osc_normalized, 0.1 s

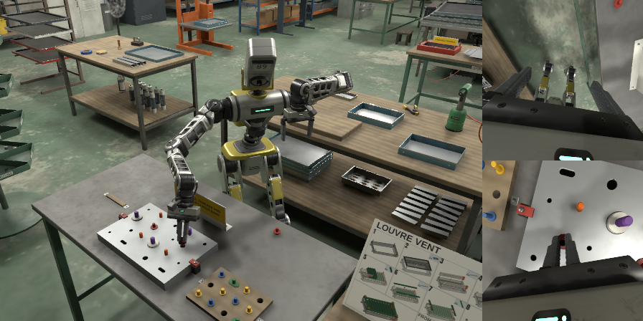R 598 -510 73, 37 -21 -90, -51 -86 0, 11. L 402 34 312, 0 0 -100, 0 -100 0, 110. Base. Camera 1734 -683 1051, -82 29 -50, 33 94 0

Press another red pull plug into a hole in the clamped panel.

[0.000, 0.000, 0.000, 0.000, 0.000, 0.000, 1.00, 0.000, 0.000, 0.000, 0.000, 0.000, 0.000, -1.00, 0.000, 0.000, 0.000]
